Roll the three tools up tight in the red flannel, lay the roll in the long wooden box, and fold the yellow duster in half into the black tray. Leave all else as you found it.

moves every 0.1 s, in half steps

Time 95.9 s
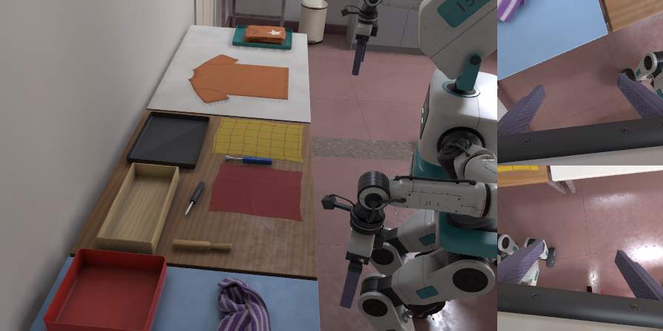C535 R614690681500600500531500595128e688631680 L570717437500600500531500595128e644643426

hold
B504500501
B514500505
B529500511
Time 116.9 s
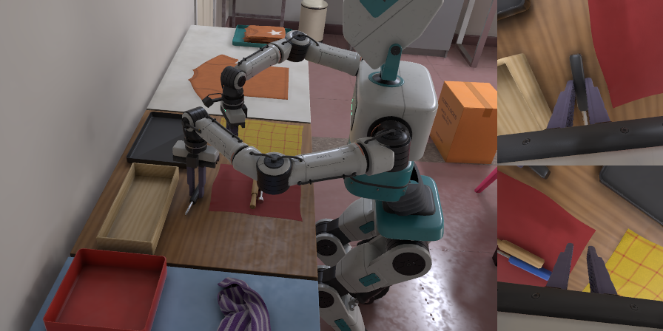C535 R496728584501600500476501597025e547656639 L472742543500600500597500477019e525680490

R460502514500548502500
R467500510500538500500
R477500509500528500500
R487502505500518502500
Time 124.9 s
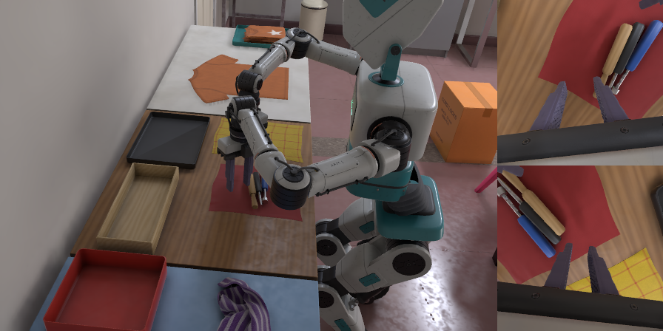C535 R511729579499600500423499564028e548654643 L506728538499600500587501550048e533673469

R549500488500440498500 L550498515500558498503
R549500488500438498500 L543498514500550498500
R549500488500440498500 L537498513500542498500
R543500490500446500500 L526500509500530500500
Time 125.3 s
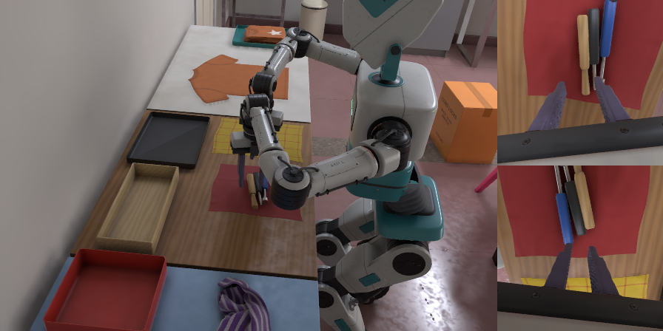C535 R520729577500600500404500528028e549655646 L514727540500600500598500519051e533674469

R535500491502454500503 L515500505500518500500
R525500493502468498500 L507500503500508498500
R515500495500480498500
R508500498e503492504 L500500500500500500500
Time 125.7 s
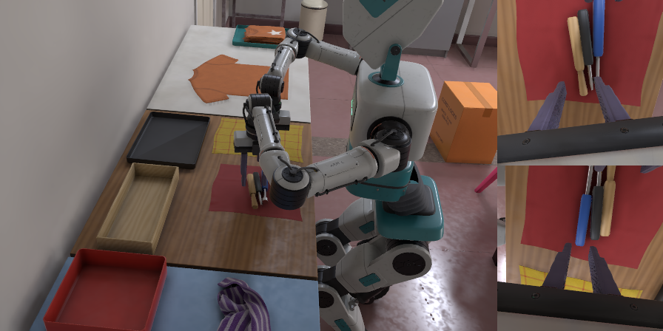C535 R526729575500600500400500501031e549655646 L516727541500600500599500510051e533674469

Re502490500
R500500500500500500500
hold
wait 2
R500516500500500500497
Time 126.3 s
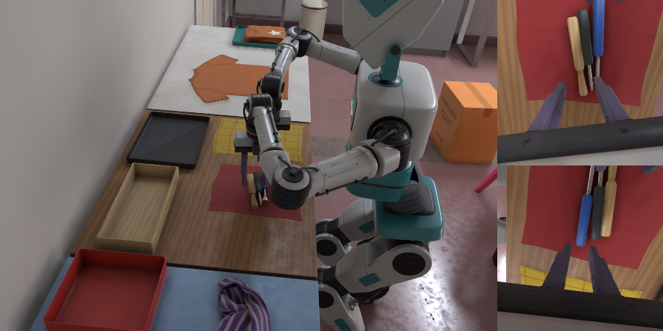C535 R526729575500600500400500501031e549654646 L516727541500600500599500510051e533674469

R500532500
R500542500
R502542498
R502540498
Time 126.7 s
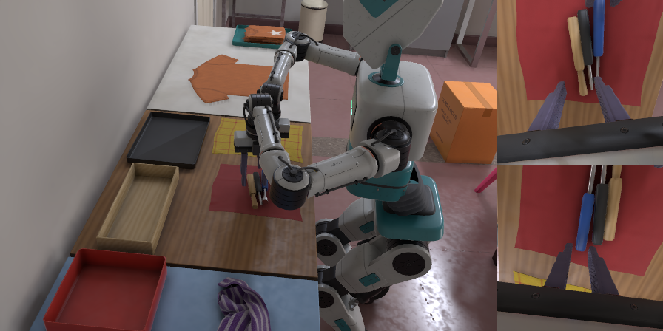C535 R526737575500600500400500501028e548659646 L516727541500600500599500510051e533674469

R500532500
R500522500
R500516500500500500472
R500506500
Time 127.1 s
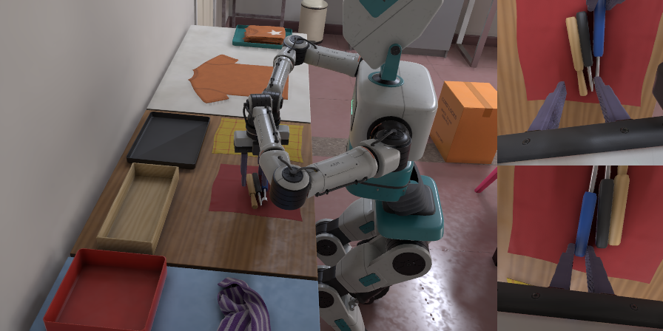C535 R526742575500600500400500501019e548661646 L516727541500600500599500510051e533674469

R500504500
hold
hold
hold
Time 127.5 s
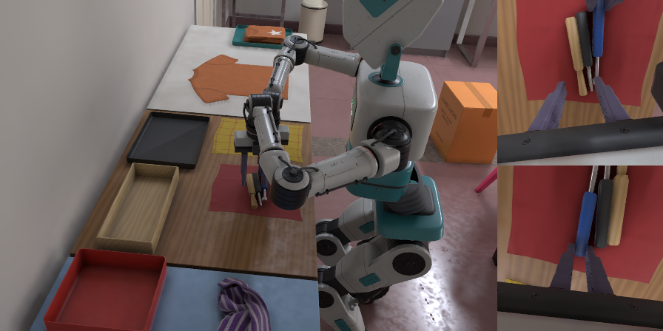C535 R526742575500600500400500501019e548661646 L516727541500600500599500510051e533674469

R504488501
R509472502
R516464509500502500500
R526462517500506500500 L500500502
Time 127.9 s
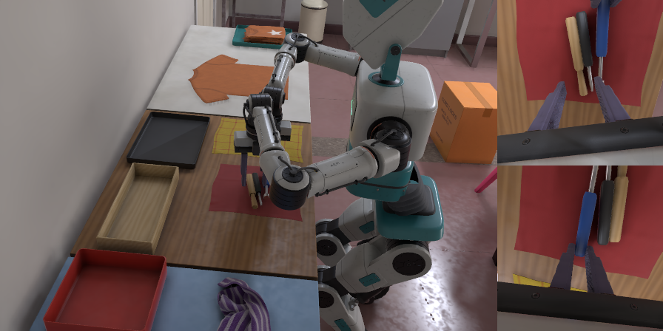C535 R528737576500600500400500501019e548659647 L516727541500600500599500510051e533674469

R541470533500508500500e518472539 L501506514
R551480543500510498500 L503514528500500500503
R546488538500510498500 L505522546
R534492526500508498500 L506528554500498500500
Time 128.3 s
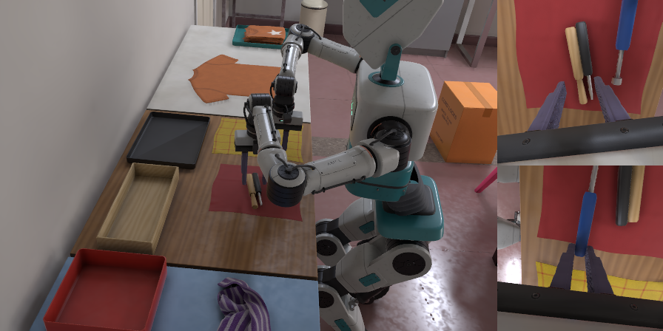C535 R536733583500600500400500507019e553655657 L516729545500600500599500510051e530675474

R517496513 L505526546
R505500505 L503516534
L501508516
L501502504
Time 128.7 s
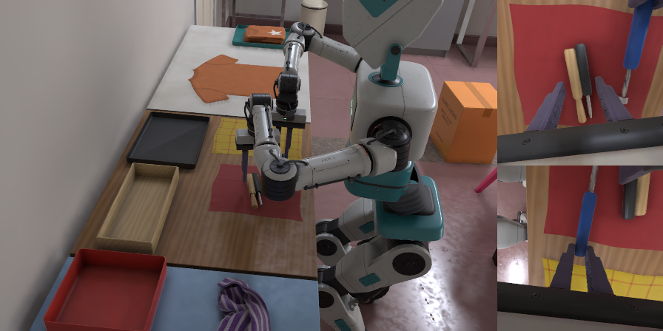C535 R539732586500600500400500510019e554654659 L517734554500600500599500511054e528677481

hold
L500500500
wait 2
L500514500500500500497
L500528500
